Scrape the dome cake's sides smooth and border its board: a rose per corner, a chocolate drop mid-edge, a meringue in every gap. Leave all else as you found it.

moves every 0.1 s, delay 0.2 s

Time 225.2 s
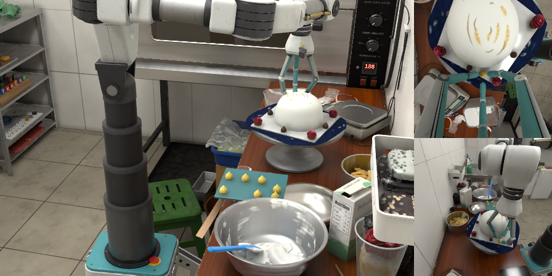C528 R562666639500600500416500554025t500481700i517510700m483509700e519583562

R482452461500499500500
R478465450
R475482442
R474494438499499501500
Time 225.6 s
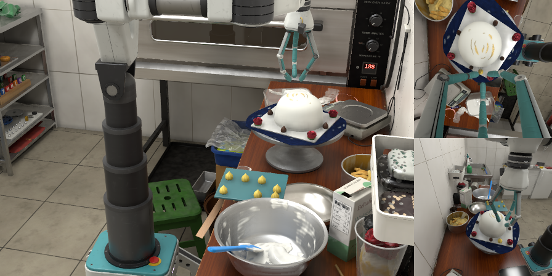C528 R559647633501600500415501553025t500481700i517510700m483509700e517573553

R474505437499498501500
R475511437
R475514438
R474515438
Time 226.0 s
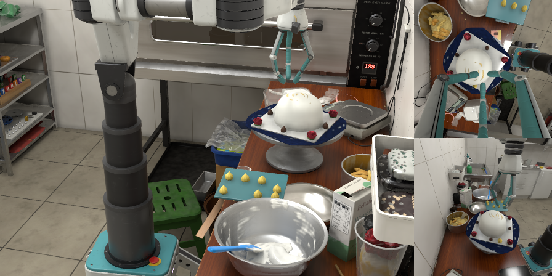C528 R551643612501600500415501552025t500481700i517510700m483509700e509571534

R474515438500499501500
R474515438e453506452
R475514438
R475515438499498500500
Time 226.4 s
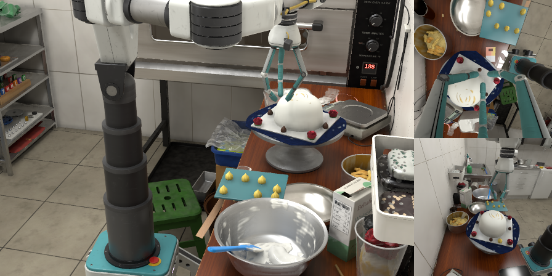C528 R543648591501600500414500551025t500481700i517510700m483509700e496574516

R475518439
R476524442
R480535451
R483546461
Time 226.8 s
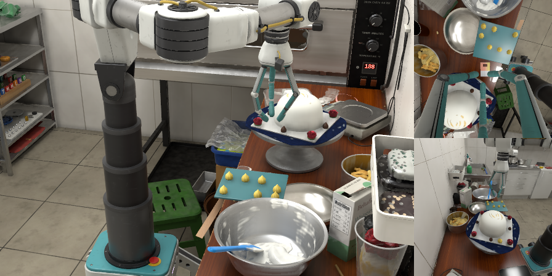C528 R536654570500600500413500550025t500481700i517510700m483509700e480576501

R489553475
R493554487500499500500e489517496
R497547495e497515500
R499538499e501512502
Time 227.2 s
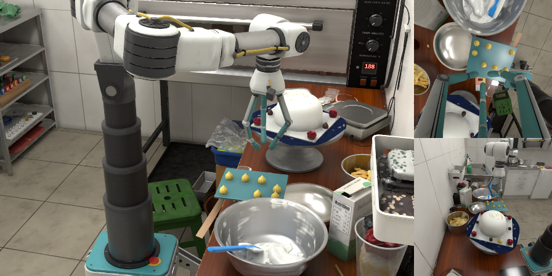C528 R530667555500600500413500549025t500481700i517510700m483509700e468581494

R499524501e500509501
Re499505500
hold
hold
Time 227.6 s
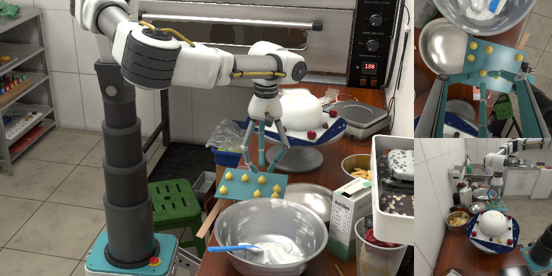C528 R529681554500600500413500548025t500481700i517510700m483509700e468586494

hold
hold
R499504501t500498500i501501500m499501500
R499510501
R499515501m499501500
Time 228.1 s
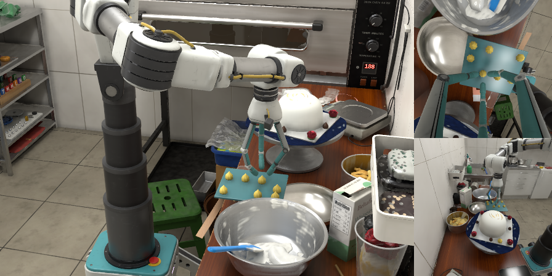C528 R529682554500600500413500549025t500481700i517510700m483509700e468586494

R499515501
R499512501
R499509502
hold
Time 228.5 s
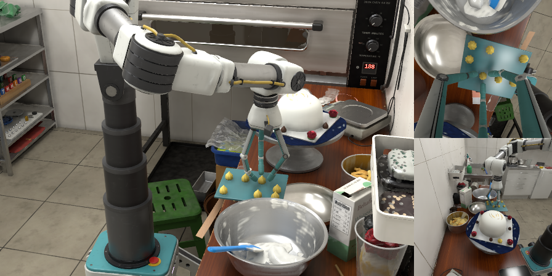C528 R529687554500600500413500549028t500479700i518511700m482510700e468588495

hold
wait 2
Rt500505500i495497500m505497500
hold
Rt500505500i495497500m505497500
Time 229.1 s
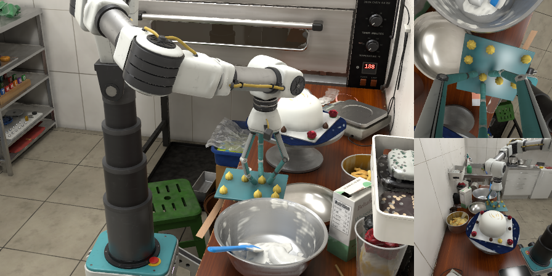C528 R529689554500600500413500549028t500479700i518511700m482510700e469589495

Rt500505500i495497500m505497500
Rt500501500i499499500m501499500
Rt500504499i494497498m505497498
hold
hold
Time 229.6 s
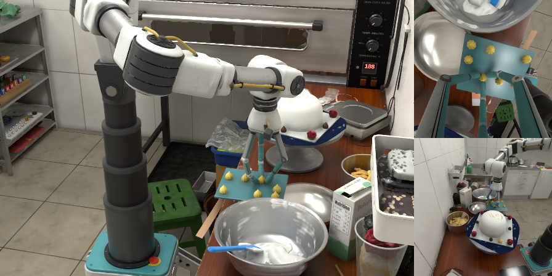C528 R529689554500600500413500549017t500485700i513508701m487507700e469589495

Ri495497498
hold
R499498501
R499496501
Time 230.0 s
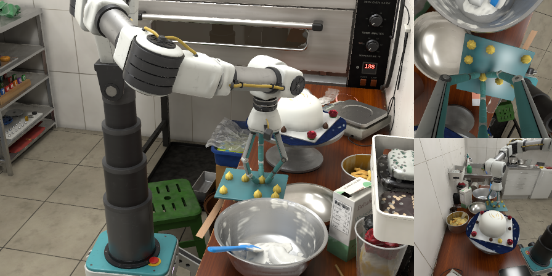C528 R529689554500600500413500549017t500485700i512507700m487507700e469589495

R500489501
R500477502
R501463508499499500500
R502450519499498500500e508481502
R505447534499496501500
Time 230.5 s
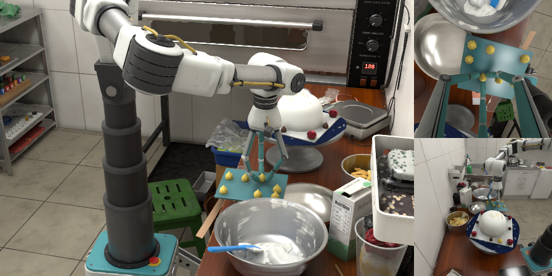C528 R530686554500600500413500549017t500485700i512507700m487507700e468588495

R508451549500494501500
R511459560500492501500
R512465565500491500500
R512468568500490500500
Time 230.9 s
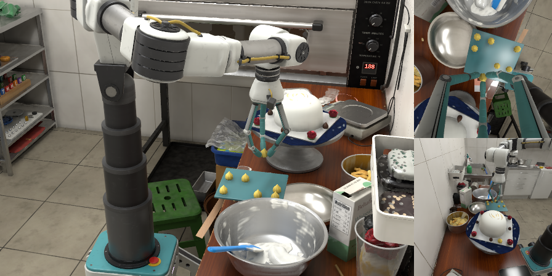C528 R531671563500600500411500545017t500485700i512507700m487507700e474582497

R512469569500490500500
R512469569500490500500e546487543
R511469569500490500500
R512469568500490500500
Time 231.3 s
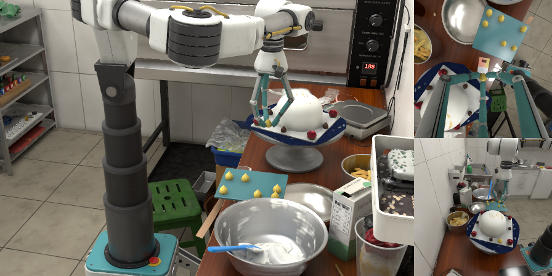C528 R535660584500600500407500535017t500485700i512507700m487507700e490579509

R511469568501491500500
R512472569501491499500
R513477570501490499500
R513491568500490499500
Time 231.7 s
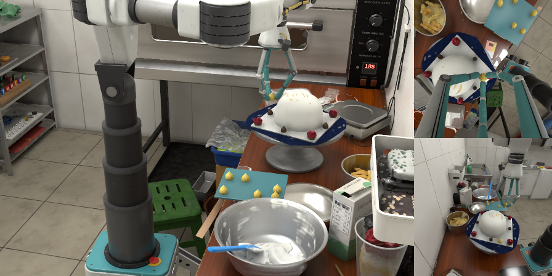C528 R539650606499600499403500525017t500485700i512507700m487507700e504575526

R513510561500491500500
R511532548500493500500
R509551531500495500500
R506558516
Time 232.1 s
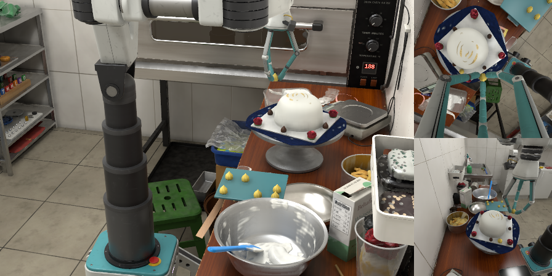C528 R544646628500600500401500514017t500485700i512507700m487507700e515573545

R504557505
R502546501
R500535499
R500522500
